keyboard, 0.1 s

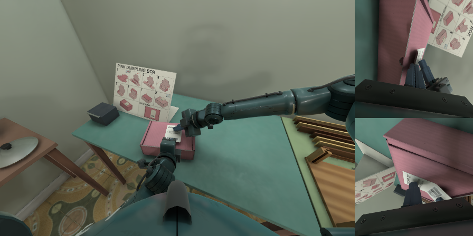R -5 414 382, -64 70 30, 16 51 -85, 0. L -22 415 308, 11 43 90, 5 -90 42, 0. Base. Head 0 42. Camera 508, 0 67 74, 100 0 0

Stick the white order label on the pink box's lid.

-
